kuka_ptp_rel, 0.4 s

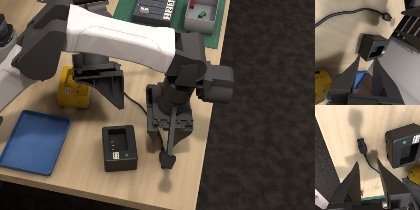R joints 12 39 66 82 78 -94, 465 -225 60, -15 18 -97, -96 -27 10, 40. L joints 60 26 97 15 84 -92, 352 -157 74, 24 -63 -74, 35 -66 67, 30. Camera 516 -834 923, -8 63 -77, 98 19 6

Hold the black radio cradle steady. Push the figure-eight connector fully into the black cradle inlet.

R: PTP_REL {A1 0.01, A2 0.00, A3 1.86, A4 -1.55, A5 0.03, A6 -0.11}
R: GRIP(37.9)
L: PTP_REL {A1 0.29, A2 0.88, A3 -1.23, A4 -0.49, A5 0.00, A6 -0.53}
L: GRIP(27.2)
